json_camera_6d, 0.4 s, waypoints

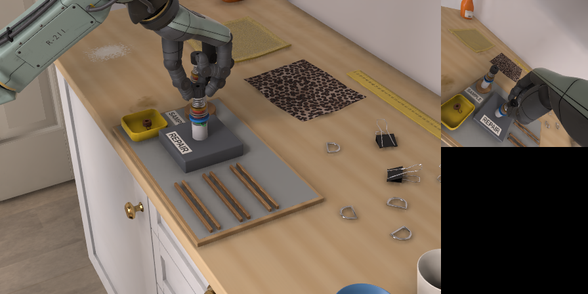R -39 -98 1125, 3 83 56, 82 -34 46, 15, tips 20 40 149, 31 72 150, 8 74 150, -13 49 75. Camera 1582, -2 -83 -56
{"arm": {"position": [-0.039, -0.098, 1.125], "rotation": [-0.568, -0.451, 0.688, 0.822, -0.338, 0.458], "gripper": 0.015, "thumb": [0.020, 0.040, 0.149], "index": [0.031, 0.072, 0.150], "middle": [0.008, 0.074, 0.150], "ring": [-0.013, 0.049, 0.075]}}

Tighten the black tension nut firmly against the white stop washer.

{"arm": {"position": [-0.039, -0.099, 1.126], "rotation": [-0.110, -0.555, 0.824, 0.994, -0.079, 0.079], "gripper": 0.000, "thumb": [0.023, 0.067, 0.138], "index": [0.028, 0.059, 0.145], "middle": [0.007, 0.061, 0.144], "ring": [-0.013, 0.050, 0.070]}}
